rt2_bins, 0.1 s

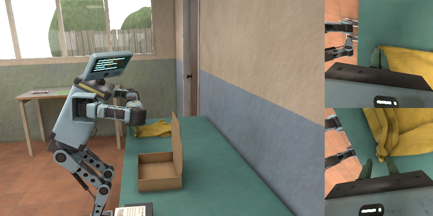R 347 -59 34, 6 0 -100, 100 0 6, 39. L 344 142 27, 5 1 -100, 100 -1 5, 3. Base. Camera 400 -1762 693, 9 96 -27, 99 -10 -3

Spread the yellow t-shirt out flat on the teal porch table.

0 129 127 139 128 129 128 157 128 128 128 128 128 128 255 128 128 128
